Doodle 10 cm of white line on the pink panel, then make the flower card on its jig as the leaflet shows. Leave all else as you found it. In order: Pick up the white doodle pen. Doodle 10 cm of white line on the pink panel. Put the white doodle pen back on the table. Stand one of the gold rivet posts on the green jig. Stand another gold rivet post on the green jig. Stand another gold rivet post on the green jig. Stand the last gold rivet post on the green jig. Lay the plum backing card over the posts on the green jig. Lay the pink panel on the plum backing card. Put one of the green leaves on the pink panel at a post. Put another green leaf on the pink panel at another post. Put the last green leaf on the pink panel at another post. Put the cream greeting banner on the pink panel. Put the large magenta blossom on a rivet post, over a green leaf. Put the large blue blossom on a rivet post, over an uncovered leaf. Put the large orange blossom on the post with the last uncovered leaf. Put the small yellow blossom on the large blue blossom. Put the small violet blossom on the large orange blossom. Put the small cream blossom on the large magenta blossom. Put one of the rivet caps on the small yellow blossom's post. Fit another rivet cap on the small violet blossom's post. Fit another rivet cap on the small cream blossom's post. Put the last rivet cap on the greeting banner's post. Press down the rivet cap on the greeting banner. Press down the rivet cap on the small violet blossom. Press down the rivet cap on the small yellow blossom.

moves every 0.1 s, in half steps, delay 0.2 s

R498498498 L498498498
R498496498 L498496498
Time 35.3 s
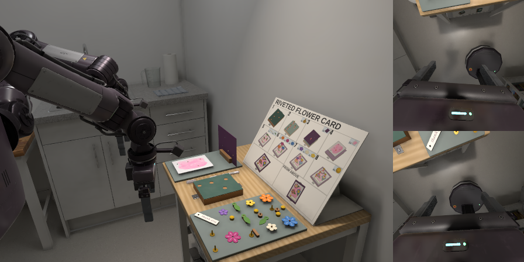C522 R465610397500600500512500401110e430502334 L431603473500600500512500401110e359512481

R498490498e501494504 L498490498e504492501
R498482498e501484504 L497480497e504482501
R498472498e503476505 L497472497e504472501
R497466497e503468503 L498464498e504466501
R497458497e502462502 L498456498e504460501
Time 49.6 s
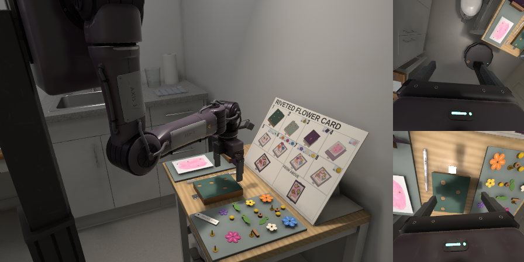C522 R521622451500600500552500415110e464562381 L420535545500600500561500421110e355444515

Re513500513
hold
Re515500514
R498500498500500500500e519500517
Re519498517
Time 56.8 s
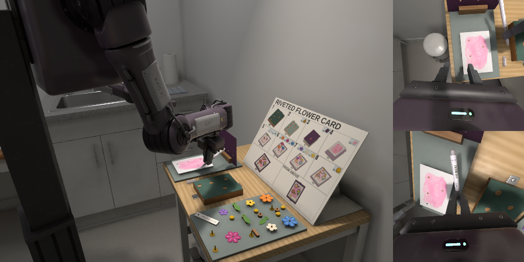C522 R504627484490597521567522429008e481559395 L472620513546588508517500401045e365537517

R487490513523472491500
R486490515523474491500
R486492515523474489500
R484492515523474489500
R484492517525474491500
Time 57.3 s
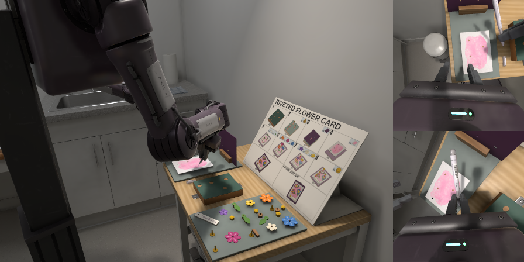C522 R500625489491592539585528454008e485559386 L472620513546588508517500401045e365537517

R484494517525472491500
R484496515523472491500
R484496517523474491500
R482496516523474491500 L501500496
R482496516525474489500 L505504489501502494500
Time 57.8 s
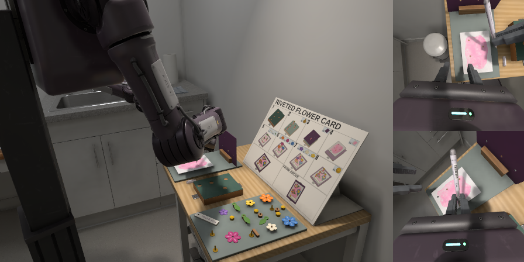C522 R496624494487582556595526485008e489558380 L472620513546588508517500401045e365537517

R482498516525474489500 L509510479503504488500
R482500516523474491500 L516520467503508480500
R480500516523474491500 L522528458504510472500
R480498516523472491500 L521542452504508474500
R480498516523472491500 L521550452504506481500
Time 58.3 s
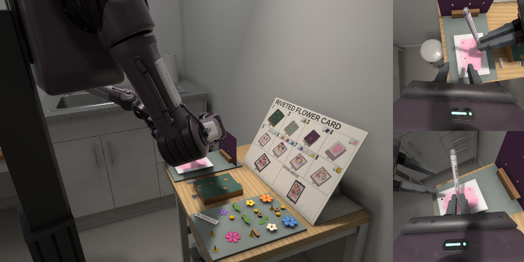C522 R491624499478570568598516514008e491557379 L475624508557582506512499401045e364538515

R482500514523474491500 L515546460503504488500
R485502513520478492500 L508534475
R488512509513484495500 L503522488
R490518506509490496500 L501512496
R494512501
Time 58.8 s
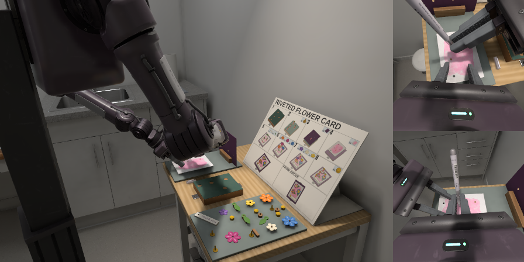C522 R486625504467558575592502539008e494556383 L479636498567574505508500400045e367546507

L498506498
R502500498500500500500
hold
R500498498
hold
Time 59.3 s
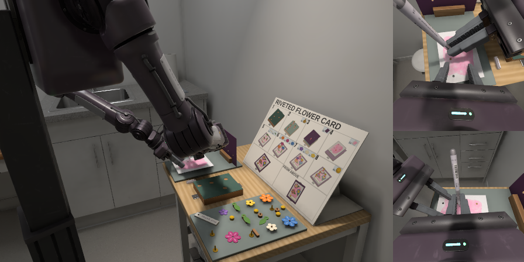C522 R485627505465556575591500542008e494556386 L480636498567574506508500400045e367546506

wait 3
R500504498
R500508498
R500508498
R500506498
R500504498
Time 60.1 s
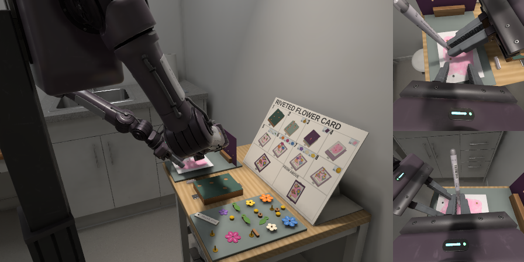C522 R485628505465556575591500542008e494556387 L480636498567574506508500400045e367546506

R500502498
R500504498
hold
hold
R510504502
R521504507
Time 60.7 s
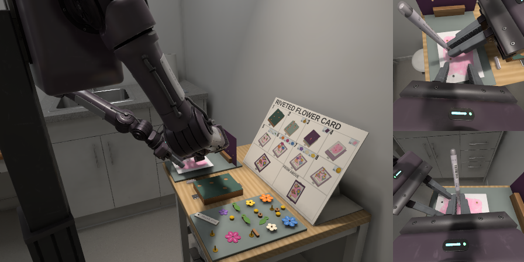C522 R486629505465556575591500542008e494556388 L480636498567574506508500400045e367546506

R529504509
R529504507
R528504504
R529504507
R529504507
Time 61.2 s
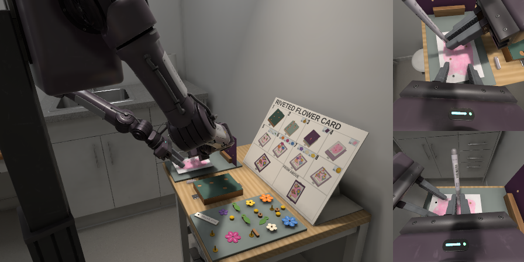C522 R491629507464555575590500543008e496554391 L480636498567574506508500400045e367546506

R527504506
R520504503
R515504499
R512504494
R510504492
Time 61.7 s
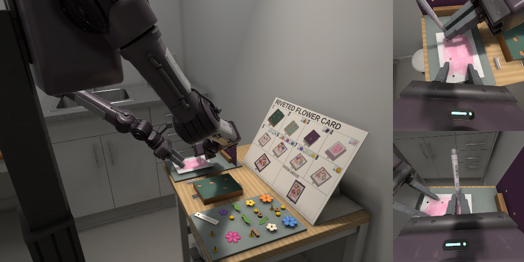C522 R496629509464556575590500543008e499552396 L480636498567574506508500400045e367546506

R509504490
R507504487
R504504484
R499504485
R495504487
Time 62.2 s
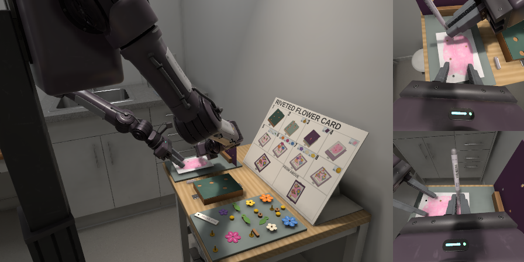C522 R498629508465555576591500542008e499552395 L480636498567574505508500400045e367546506

R492504488
R485504486
R475504484
R471504485
R469504485
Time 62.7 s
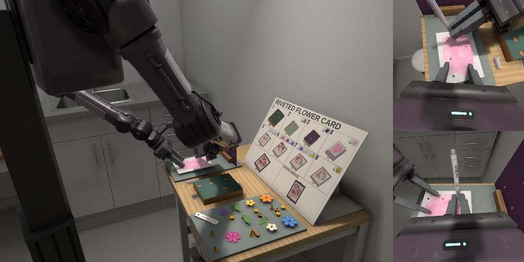C522 R497629506466556575591499542008e499553392 L480636498567574506508500400045e367546506

R468504487
R470504487
R470504487
R472504487
R480504489
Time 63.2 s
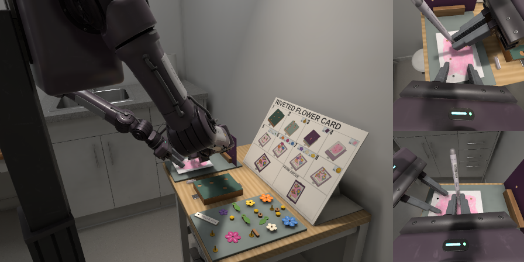C522 R490629503466556576591499542008e496555387 L480636498567574506508500400045e367546506

hold
hold
R495502497
R495500497 L498504500
R495484495498500502500 L492492506
R499468494495504503500 L485476519
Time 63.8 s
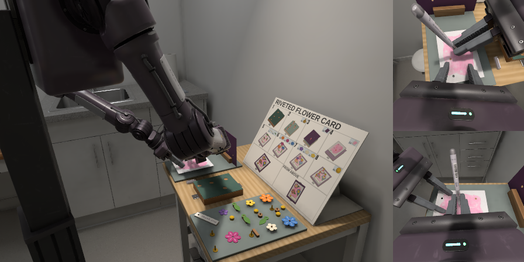C522 R487629502466556575591499542008e494556385 L480636498567574506508500400045e367546506

R508470492490512506500 L473464545500500502500
R513484487484520509500 L461466563499498506540e476452544
R515492487480526508500 L470474559496494516540
R518498486477528509500 L488484544494490527540
R519498482477526509500 L502492529492488533540
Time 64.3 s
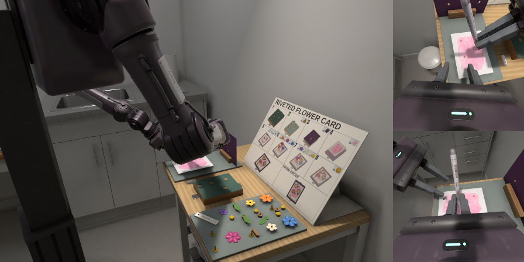C522 R489624500471562573595508531008e494556380 L473629510564577506510500400045e363539513

R519498482477526509500 L509496516492488535540
R519498482477526509500 L513498507492488535539
R517498481477526509500 L513498505492488535500
R515498481477526509500 L514498503492488535500
R514498483477528509500 L514498501492488535500
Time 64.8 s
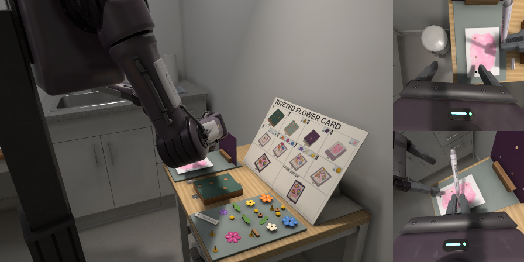C522 R494624496482575564598521502008e491557377 L474628516536593505522497402107e372541517

R514500483477528509500 L515498499492490535500
R517502481477526509500 L513498499492490533500
R515502481477526511500 L511498498494492525500
R514502483477526511500 L507496495496496516500
R512504482477526509500 L501498496498498508500
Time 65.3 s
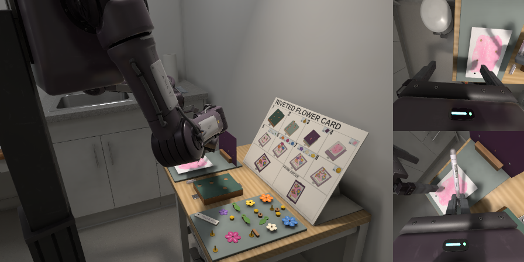C522 R499624491489586549592527472008e488559380 L478627517506600501532499405110e397548513

R512506482478526507500 L498498498
R512506482477528509500
R513506480477528509500
R512508482477526509500
R512510482477526509500
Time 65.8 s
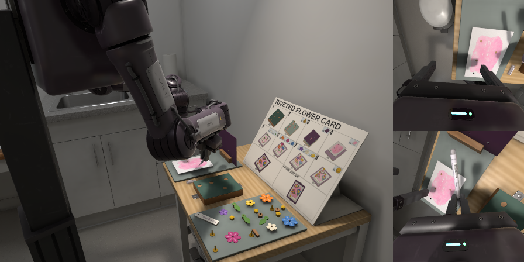C522 R502626486491594532578527443008e484559387 L479627517500600500534500406110e404548512

R510510482477526509500
R510510482477526509500
R510510482477526509500
R510510482477526509500
R510510482479528510500
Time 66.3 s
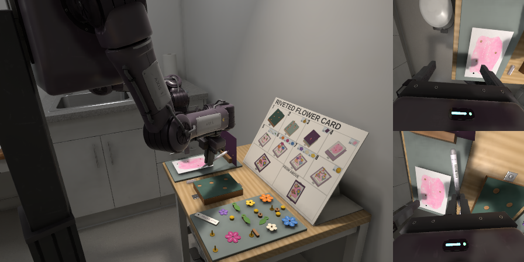C522 R506629482488598513558518420008e481559397 L479627517500600500534500406110e404548512

R512510482477528509500
R512514482477526509500
R513518487480524508500
R514530493487516505500
R513540499495508503500e544476524
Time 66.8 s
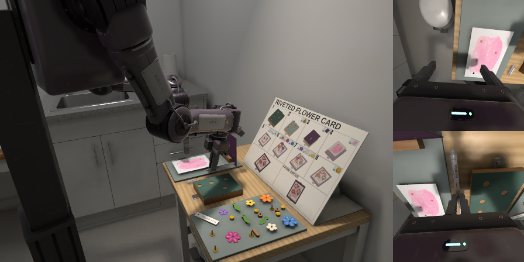C522 R509633477479598496534504406008e481556406 L479627517500600500534500406110e404548512

R513534499
R509518498
R503506497
R499502496
hold
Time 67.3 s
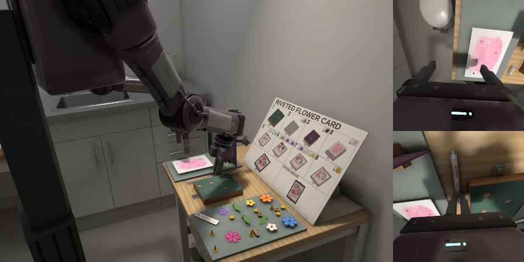C522 R512641478477597493528500404008e489551411 L479627517500600500534500406110e404548512

hold
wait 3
R499498496498500502510
R499498496498500500508
R498500498500500500500
hold
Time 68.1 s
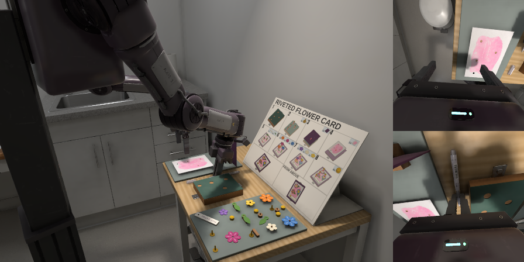C522 R512641477477597493528500404008e489551411 L479627517500600500534500406110e404548512

hold
hold
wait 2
R500478498
R505454497
R513434489500504498500
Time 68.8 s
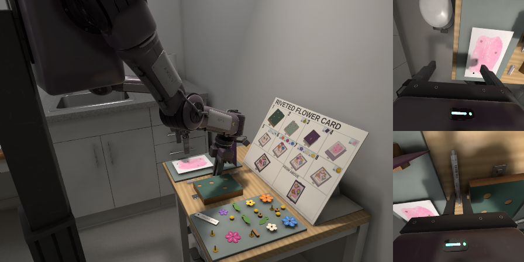C522 R512641477477597493528499404016e489551411 L479627517500600500534500406110e404548512

R521426482500506498500
R516452483e491500504
R506484491e515492507
R504494493498502500500e519492506
R524480468499508496500e497504493
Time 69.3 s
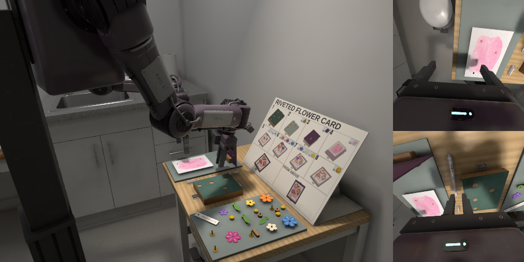C522 R516627475478597494526500403016e483554410 L479627517500600500534500406110e404548512

R545466438502514492500
R553474420502518490500
R557490413500520490500
R559498411498522489500
R559500413498522489500
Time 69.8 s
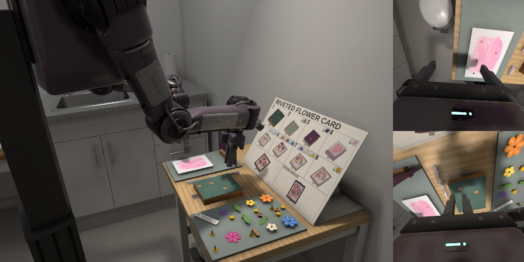C522 R524622464483598496516499401016e480556406 L479627517500600500534500406110e404548512

R559500415501520488500
R559500415501520488500
R557498413500520490500
R554502416500520490500e523502452
R544526434500518490500
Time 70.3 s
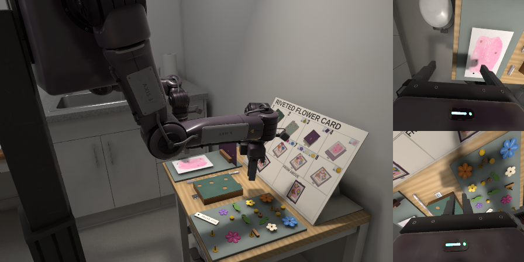C522 R541622440493600499495499400016e479560393 L479627517500600500534500406110e404548512

R532546452499512494500
R515550471
R504540491500502498500
R498522500
hold
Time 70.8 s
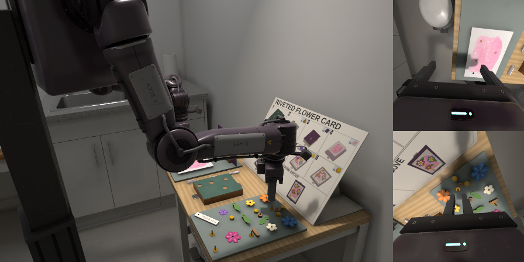C522 R552630424499600499482499402016e485559377 L479627517500600500534500406110e404548512

hold
hold
hold
hold
R496498499
R496498501
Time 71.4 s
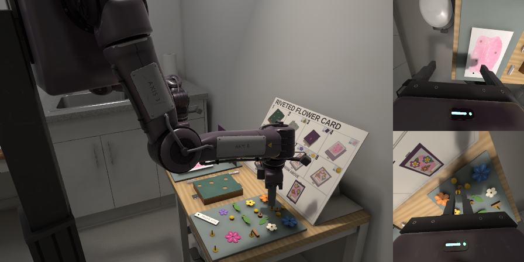C522 R552633424500600499481499402016e486559375 L479627517500600500534500406110e404548512

hold
hold
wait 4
R498508500
R498520500
R498522500
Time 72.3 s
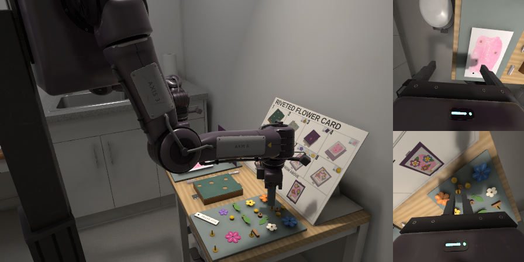C522 R551633424500600499481499402016e486559375 L479627517500600500534500406110e404548512

R498516498
R497508497
hold
R498498500
R498498500502498500494
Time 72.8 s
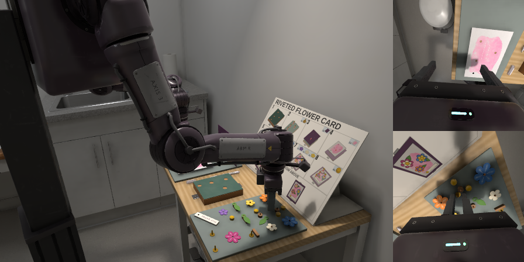C522 R551638424500600499481499402016e488558373 L479627517500600500534500406110e404548512

hold
R498498500500500500494
hold
R498498500500500498497
hold
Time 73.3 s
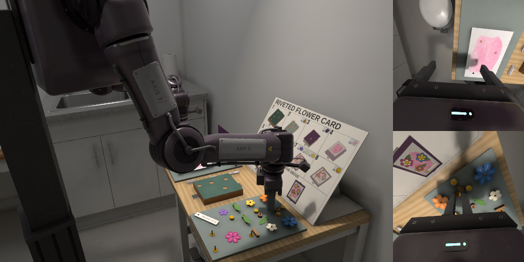C522 R551638424499600500482500402010e488558373 L479627517500600500534500406110e404548512

R498498498500500500497
R498498500500500500497
hold
R498498500500500500497
hold
